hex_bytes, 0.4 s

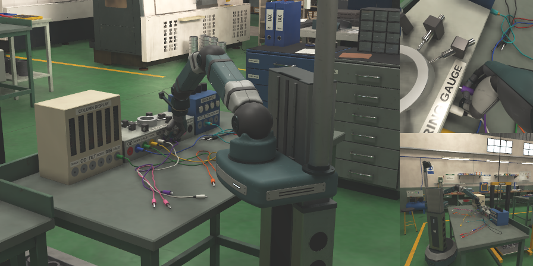R -129 738 2378, -56 82 -16, 58 52 63, 0, tips 15 36 105, 19 56 108, 7 45 62. Base. Camera 767, 0 28 96, 100 0 0

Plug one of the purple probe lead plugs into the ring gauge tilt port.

82E7F380C8347938D2FF5800800800800800800800800800800800800
